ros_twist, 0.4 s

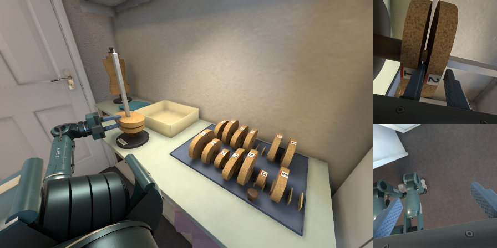R 300 -358 222, 0 0 -100, 0 -100 0, 110. L 217 718 134, 99 -10 0, 0 1 100, 31. Base. Head 50 28. Camera 88 70 425, 57 68 -47, 77 -64 0

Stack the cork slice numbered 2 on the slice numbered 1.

right_twist: {linear: {x: 0.000, y: 0.000, z: 0.000}, angular: {x: 0.00, y: 0.00, z: 0.00}}
right_gripper: {position: 0.110}
left_twist: {linear: {x: -0.037, y: 0.003, z: -0.001}, angular: {x: 0.00, y: 0.00, z: 0.00}}
left_gripper: {position: 0.026}
cmd_vel: {linear: {x: 0.000, y: 0.000}, angular: {z: 0.000}}
head: {pan: 0.00, tilt: 0.00}
